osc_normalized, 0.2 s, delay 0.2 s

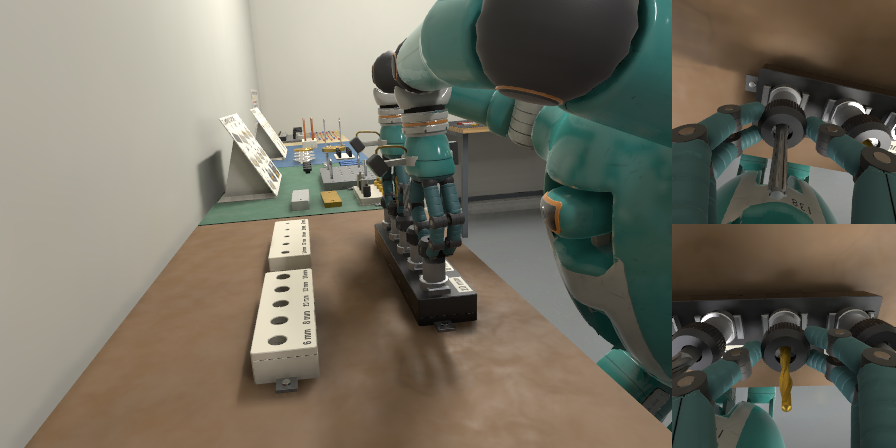R 372 -196 967, -1 -1 -100, 2 -100 1, 33, tips 0 -26 145, 12 24 146, -12 25 147. L 374 35 968, -4 2 -100, 15 -99 -3, 33, tips 0 25 145, 12 -24 146, -12 -26 146. Base. Camera 541 636 1175, -6 -96 -27, -99 8 -7

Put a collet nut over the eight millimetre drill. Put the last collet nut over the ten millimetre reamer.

[0.003, 0.001, 0.006, -0.001, -0.001, -0.656, 0.71, 0.000, 0.000, 0.000, 0.000, 0.000, 0.000, 0.000, 0.000, 0.000, -0.005, -0.003, -0.001, 0.001, -0.005, -0.652, 0.70, 0.000, 0.000, 0.000, 0.000, 0.000, 0.000, 0.000, 0.000, 0.000, 0.000, 0.000, 0.000]
